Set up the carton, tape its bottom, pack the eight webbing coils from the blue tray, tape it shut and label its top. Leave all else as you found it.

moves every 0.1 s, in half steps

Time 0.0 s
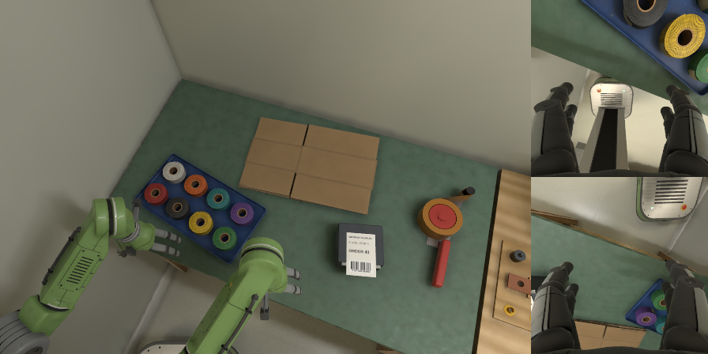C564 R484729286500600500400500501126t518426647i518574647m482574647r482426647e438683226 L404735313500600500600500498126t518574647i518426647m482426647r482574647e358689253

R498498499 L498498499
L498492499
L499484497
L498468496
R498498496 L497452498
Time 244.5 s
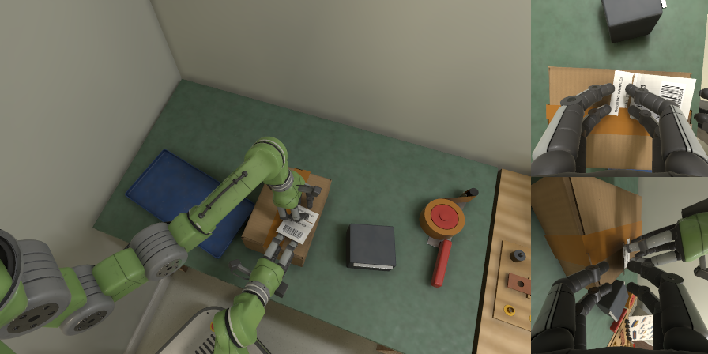C564 R495723306542550576524413544025t518478646i518519646m482519646r482480646e459710186 L507728335532594488463500407014t518515647i518485647m482480648r482521648e427689299

R488480481t500501501i500502501 Lm500502500r500496501
R495488493m500501500 Lm500504499r500495500
R498496499 Lm500504499r500494500
Lm500505499r500493500
Lm500504499r500492500
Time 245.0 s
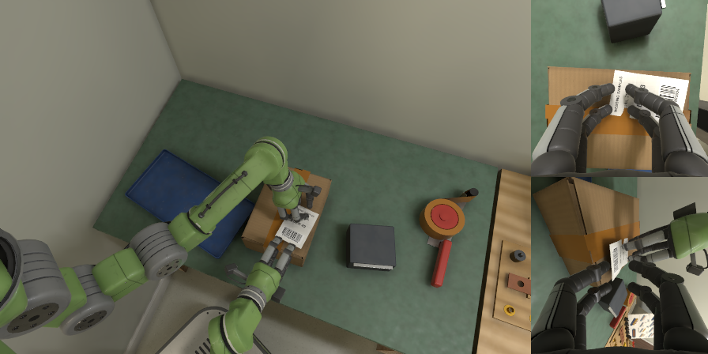C564 R494720304542550576524413544025t518479647i518521647m482520646r482479646e459708183 L507728334531594488463500407014t518515647i518485647m482482648r482521648e427689299

Lm500504498r500491499
Lm500505498r500490499
R500502504 Lm500506498r500489498
R501502505 Lm500506498r500489498
R500502504 Lm500506498
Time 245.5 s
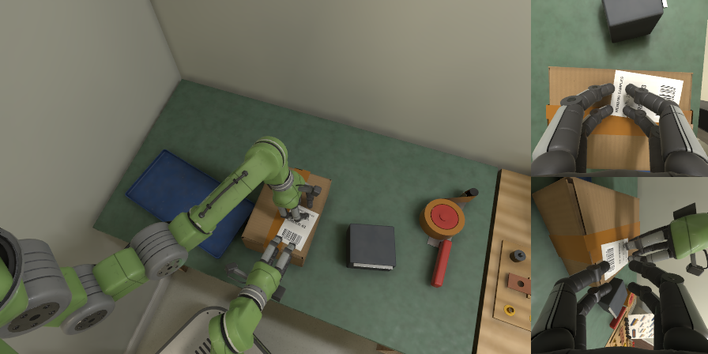C564 R494720305542550576524414544025t518479647i518521647m482520646r482479646e459709184 L507729335532594488463500407014t518515647i518485647m482484647r482512646e427689299

Lm500506498
hold
Lr500499500
R501494498t500495500i500505500m500505500r500495500 L497508498t500504500i500495500m500501499r500505501
R504486493t500490500i500510500m500510500r500490500 L497500498t500505499m500499499r500508501
R507474488i500509500 L495490493499502502500r500510501
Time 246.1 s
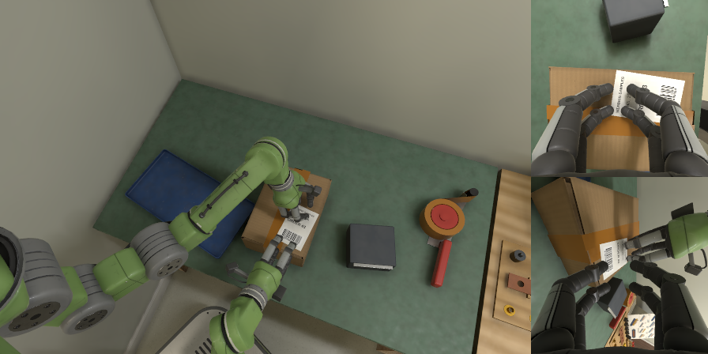C564 R494719305542550576524414544033t518475647i518525647m482524646r482476646e459708184 L507729335531594488463501407020t518518647i518482647m482484646r482511645e427689299

R510466483 L492478482502500508500m500498500r500511502
R510464483m500503500 L490476465508500518500i500499500m500497501r500506501
R506472485 L487488446513500530500m500497501r500502500
R506480490 L485502438514500536500
R505486491 L487508442512500535500
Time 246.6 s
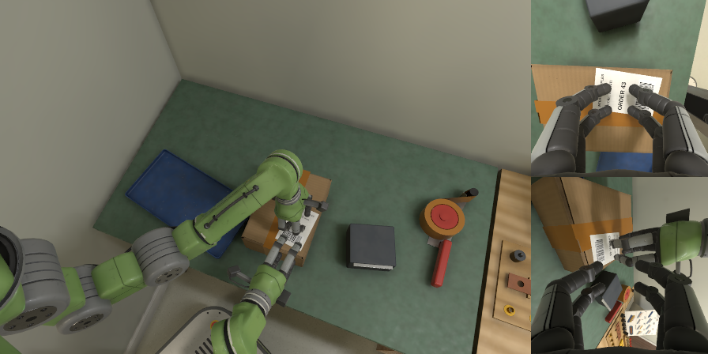C564 R497712301542550576524414544045t518470647i518530647m482530646r482470646e457707183 L504726325513599495463500407024t518520646i518480647m482481646r482520647e430684293

R503490495 L491514456510500527500
R501494498 L493520475505500515500
L493524492501500505500
L497520498
L497516498
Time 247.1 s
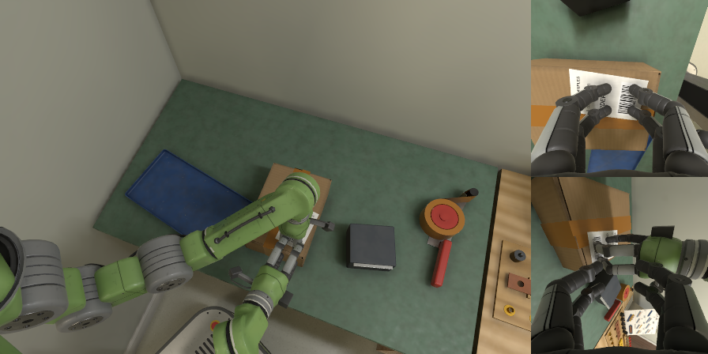C564 R497710301542550576524414544045t518470647i518530647m482530646r482470646e457706183 L502730320500600500463500407024t518520646i518481646m482481646r482521646e432683290

hold
Lt500499500i500503500m500503500r500497500
Lt500496499i500509498m500508498r500493498
Lt500493498i500512496m500512496r500489497
Li500510497
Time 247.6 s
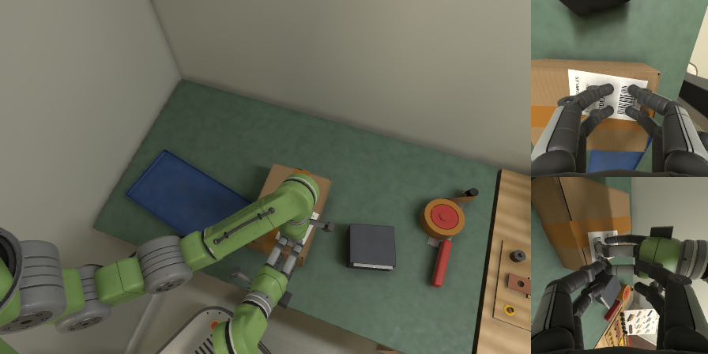C564 R497711301542550576524414544045t518470647i518530647m482530646r482470646e457706183 L502731319500600500463500407016t518518645i518487645m482486645r482515645e432683290

Lt500502502i500493502m500494502r500505502
Lt501505503
hold
R500498500 Lt501506503i500494502m500494502r500506502
Li500495502m500494502r500506502
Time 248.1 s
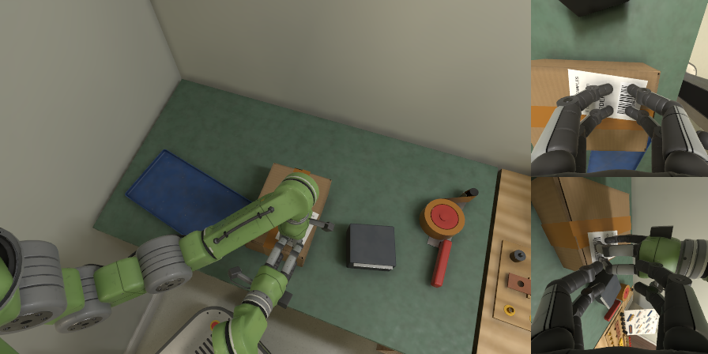C564 R497710301542550576524414544045t518470647i518530647m482530646r482470646e457706183 L502730319501600500463500407019t518518646i518483646m482484646r482517645e432683290

Li500495502
Lt500506502m500494501r500506501
L498514499i500495501r500505501
Lt500508502i500493501m500493501r500507501
L498506499t500515501i500487501m500488501r500512501
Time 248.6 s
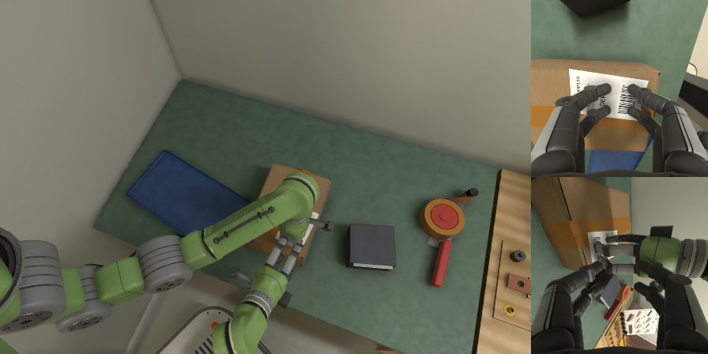C564 R497710301542550576524414544045t518470647i518530647m482530646r482470646e457706183 L502730320501600500463500407024t518519646i518480646m482479646r482521646e432683290

L498496499t500520501i500482501m500483501r500517501
R501498498 L498472503500500500500t500519500i500482500m500484500r500516500
R502494497 L502446513499500495500t500507500i500488500m500492500r500506500
R508486491 L508424530496500486500t500496500i500501500m500502500r500498500
R514478487 L513416549493500480500t500492500i500506500m500506500r500494500
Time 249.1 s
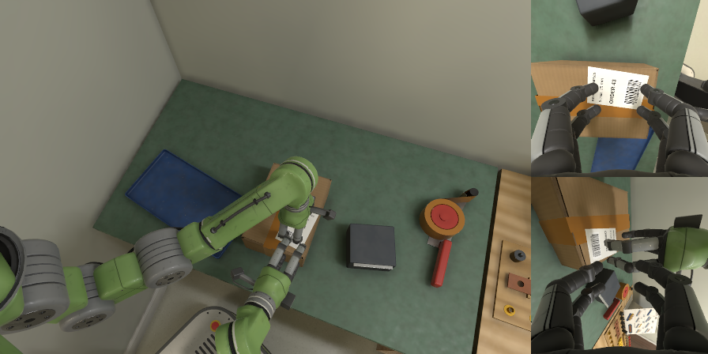C564 R499709300542550576525414544045t518470647i518530647m482530646r482470646e457706182 L503721323504600499463500407059t518537647i518462647m482464647r482535647e433678292

R520472486 L518414566491500476500i500507500
R521472487 L521418572489500475500
R518476489 L517436558491500479500
R512486491 L509458537495500485500
R504492493 L503478515498500492500
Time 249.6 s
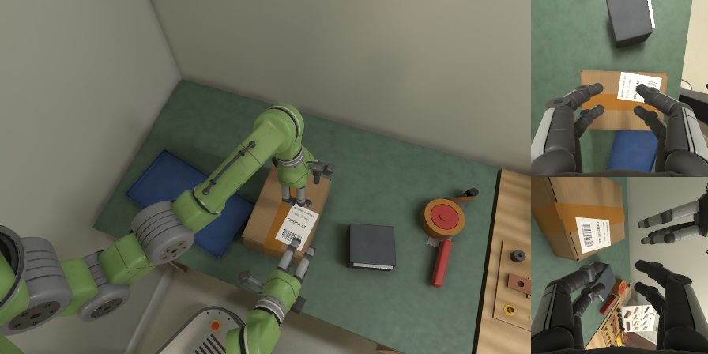C564 R504703297541550576525414544045t518470647i518530647m482530646r482470646e454705184 L509702338523597490463500407046t518531647i518469647m482469647r482531647e435669302

hold
hold
hold
hold
hold
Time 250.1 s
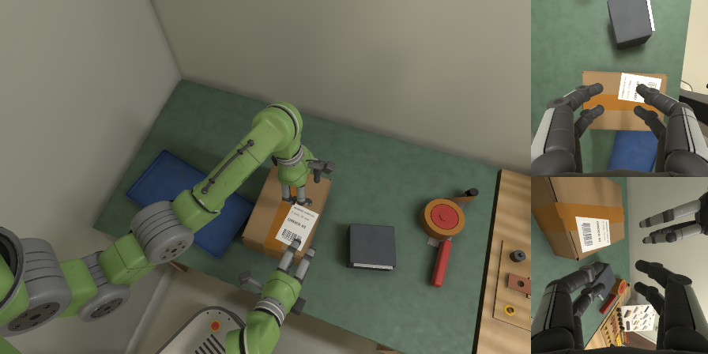C564 R504703297542550576524414544045t518470647i518530647m482530646r482470646e454705184 L509702338524597490463500407046t518531647i518469647m482469647r482531647e435669303

hold
Re500508500 Le505514503
hold
hold
hold
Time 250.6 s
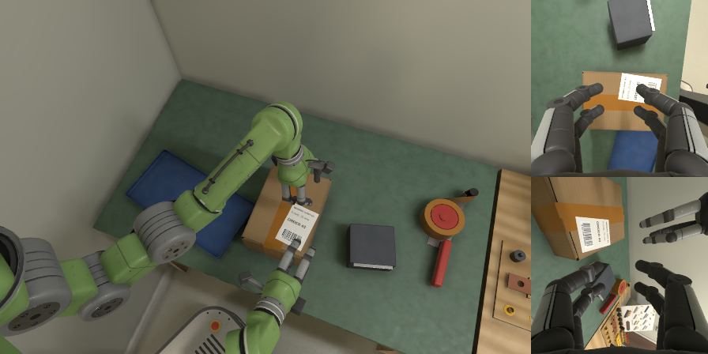C564 R504703297542550576524414544045t518470647i518530647m482530646r482470646e454705184 L509702338524597491463500407046t518531647i518469647m482469647r482531647e435670303

hold
hold
hold
hold
hold
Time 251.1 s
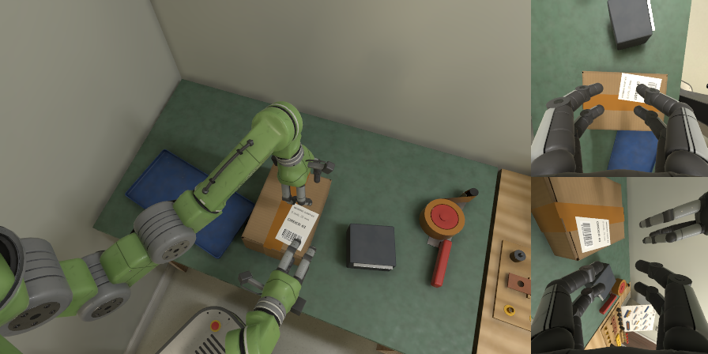C564 R504703297542550576524414544045t518470647i518530647m482530646r482470646e454705184 L509702338524597491463500407046t518531647i518469647m482469647r482531647e435670303

done
